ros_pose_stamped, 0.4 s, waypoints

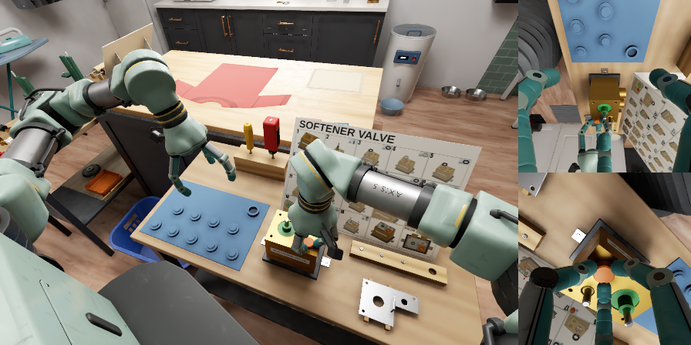R 435 -1 127, 0 0 -100, -46 89 0, 21, tips 0 -18 146, 15 8 146, -17 9 147. L 385 247 238, 8 -27 -96, 68 72 -14, 109, tips 0 63 147, 54 -31 147, -54 -31 147. Base. Camera 178 -125 651, 49 49 -72, 64 -76 -8
right_pose: {position: {x: 0.4350, y: -0.0010, z: 0.1273}, orientation: {x: 0.234, y: -0.972, z: -0.001, w: 0.001}}
right_gripper: {position: 0.0206}
right_thumb: {thumb_x: 0.0000, thumb_y: -0.0185, thumb_z: 0.1464}
right_index: {index_x: 0.0151, index_y: 0.0083, index_z: 0.1463}
right_middle: {middle_x: -0.0169, middle_y: 0.0090, middle_z: 0.1465}
left_pose: {position: {x: 0.3846, y: 0.2471, z: 0.2376}, orientation: {x: 0.360, y: 0.922, z: -0.111, w: 0.087}}
left_gripper: {position: 0.1093}
left_thumb: {thumb_x: 0.0000, thumb_y: 0.0628, thumb_z: 0.1465}
left_index: {index_x: 0.0545, index_y: -0.0310, index_z: 0.1472}
left_middle: {middle_x: -0.0541, middle_y: -0.0314, middle_z: 0.1466}
base: {forward: 0.0000, left: 0.0000, turn_left: 0.000}

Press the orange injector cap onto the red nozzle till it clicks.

right_pose: {position: {x: 0.4352, y: -0.0012, z: 0.1304}, orientation: {x: 0.233, y: -0.972, z: 0.001, w: -0.002}}
right_gripper: {position: 0.0313}
right_thumb: {thumb_x: 0.0000, thumb_y: -0.0250, thumb_z: 0.1463}
right_index: {index_x: 0.0211, index_y: 0.0126, index_z: 0.1462}
right_middle: {middle_x: -0.0227, middle_y: 0.0127, middle_z: 0.1463}
left_pose: {position: {x: 0.3840, y: 0.2476, z: 0.2377}, orientation: {x: 0.360, y: 0.922, z: -0.111, w: 0.087}}
left_gripper: {position: 0.1100}
left_thumb: {thumb_x: 0.0000, thumb_y: 0.0634, thumb_z: 0.1468}
left_index: {index_x: 0.0547, index_y: -0.0313, index_z: 0.1471}
left_middle: {middle_x: -0.0542, middle_y: -0.0314, middle_z: 0.1467}
base: {forward: 0.0002, left: 0.0001, turn_left: 0.000}
